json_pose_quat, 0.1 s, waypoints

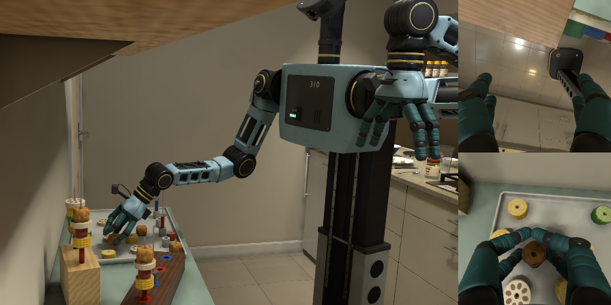R 582 -285 58, 63 -10 -77, -16 -99 0, 0, tips 19 -11 127, 19 3 124, -19 21 131, -19 -22 131. L 272 434 427, 0 0 -100, 0 -100 0, 112, tips 19 66 131, 19 -66 131, -19 -66 131, -19 66 131. Base. Camera 937 972 548, -50 -85 -18, -86 50 4
{"right": {"position": [0.582, -0.285, 0.058], "rotation": [0.028, 0.937, -0.076, 0.339], "gripper": 0.000, "thumb": [0.019, -0.011, 0.127], "index": [0.019, 0.003, 0.124], "middle": [-0.019, 0.021, 0.131], "ring": [-0.019, -0.022, 0.131]}, "left": {"position": [0.272, 0.434, 0.427], "rotation": [0.001, 1.000, 0.000, -0.001], "gripper": 0.112, "thumb": [0.019, 0.066, 0.131], "index": [0.019, -0.066, 0.131], "middle": [-0.019, -0.066, 0.131], "ring": [-0.019, 0.066, 0.131]}, "base": [0.000, 0.000, 0.000]}

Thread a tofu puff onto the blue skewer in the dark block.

{"right": {"position": [0.577, -0.222, 0.108], "rotation": [-0.007, 0.940, 0.025, 0.340], "gripper": 0.025, "thumb": [0.019, -0.021, 0.131], "index": [0.019, 0.021, 0.131], "middle": [-0.019, 0.021, 0.132], "ring": [-0.019, -0.019, 0.131]}, "left": {"position": [0.272, 0.435, 0.427], "rotation": [-0.001, 1.000, 0.000, -0.001]}}
